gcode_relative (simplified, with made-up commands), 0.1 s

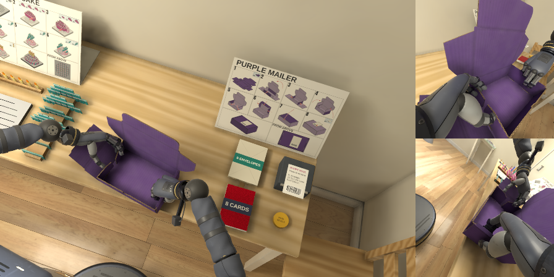R 461 -117 42, 1 3 -100, 8 100 3, 4, tips 15 37 123, 23 57 123, 6 56 123, -11 44 55, -22 42 51. L 525 100 85, -33 -60 -73, -88 47 1, 61, tips 15 -10 125, 21 -84 126, 6 -88 126, -13 -83 121, -28 -89 109. Base. Camera 130 -278 1265, 44 6 -89, 31 -95 9

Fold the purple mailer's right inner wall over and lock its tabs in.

T1 G91 G1 X-0.2 Y-0.2 Z-1.6 A-1.0 B0.1 C0.3 S0.0
T1 M100 (thumb) -0.5 -3.0 1.0
T1 M100 (index) 0.1 1.6 0.2
T1 M100 (middle) 0.6 1.5 1.0
T2 G91 G1 X-3.3 Y2.2 Z5.0 A0.0 B0.1 C1.5 S60.7
